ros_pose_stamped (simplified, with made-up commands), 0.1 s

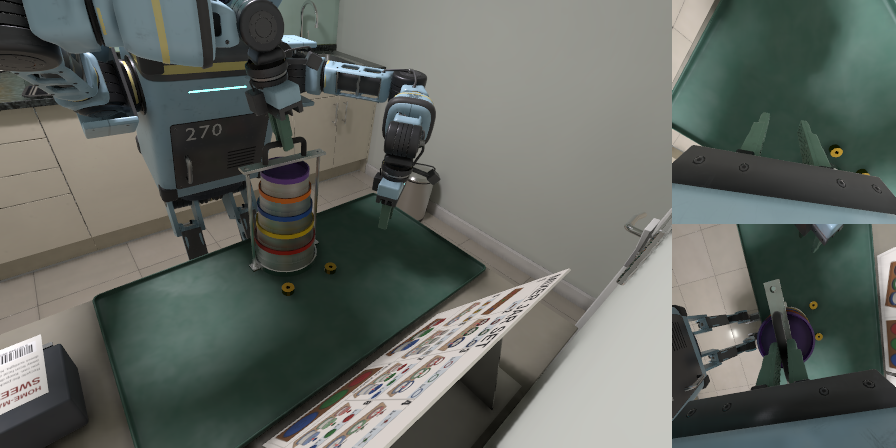R 410 6 300, 0 24 -97, 100 2 0, 11. L 515 234 95, 0 0 -100, 51 -86 0, 40. Base. Camera 953 -313 572, -60 53 -59, 61 79 9
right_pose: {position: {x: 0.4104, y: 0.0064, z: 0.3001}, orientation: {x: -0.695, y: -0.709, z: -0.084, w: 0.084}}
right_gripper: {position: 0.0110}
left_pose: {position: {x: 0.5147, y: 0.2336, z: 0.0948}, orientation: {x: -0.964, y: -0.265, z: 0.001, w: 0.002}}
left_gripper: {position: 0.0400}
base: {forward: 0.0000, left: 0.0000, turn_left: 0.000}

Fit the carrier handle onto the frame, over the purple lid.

right_pose: {position: {x: 0.4105, y: 0.0057, z: 0.2899}, orientation: {x: -0.695, y: -0.709, z: -0.084, w: 0.084}}
right_gripper: {position: 0.0000}
left_pose: {position: {x: 0.5145, y: 0.2336, z: 0.0951}, orientation: {x: -0.964, y: -0.265, z: 0.001, w: 0.002}}
